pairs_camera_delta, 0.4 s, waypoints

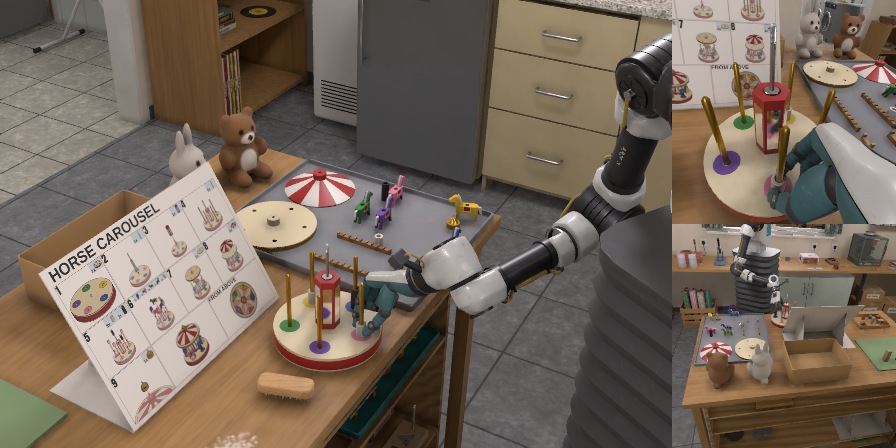R 48 180 1592, -44 87 24, -51 -46 73, 8, tips 15 30 124, 16 61 127, 7 45 63, -10 43 56, -22 42 50. Base. Camera 1860, 0 -84 -54

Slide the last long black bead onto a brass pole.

position x=+0 y=+0 z=+0 grip=+7 thumb thumb_x=+0 thumb_y=-4 thumb_z=+0 index index_x=-1 index_y=+8 index_z=-1 middle middle_x=+0 middle_y=-1 middle_z=+7 ring ring_x=+0 ring_y=-1 ring_z=+5 little little_x=+0 little_y=-1 little_z=+4 | base forward=+0 left=+0 turn_left=+0.0
